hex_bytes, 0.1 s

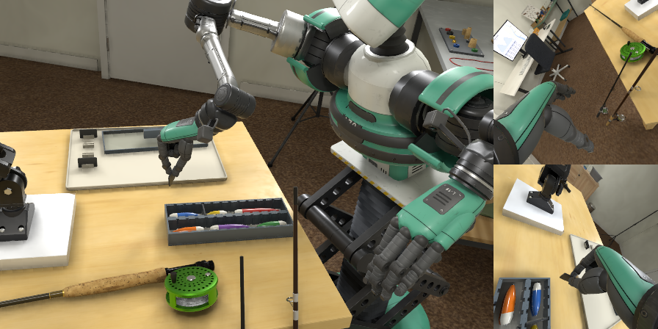R -108 582 921, -8 99 8, -95 -10 29, 0, tips 15 41 125, 16 55 126, 7 45 64, -10 41 58, -22 41 52. L 258 460 524, 1 100 -1, 88 -1 48, 96, tips 15 12 123, 21 -106 124, 4 -106 125, -13 -107 122, -28 -104 102. Base. Camera 1428, 4 52 86, 100 -9 0

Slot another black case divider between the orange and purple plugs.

8977098267D980E715FFF800800800800800800800800800800800800800800800800800800800800800000800800800800800800800800800800800800800800800800800800
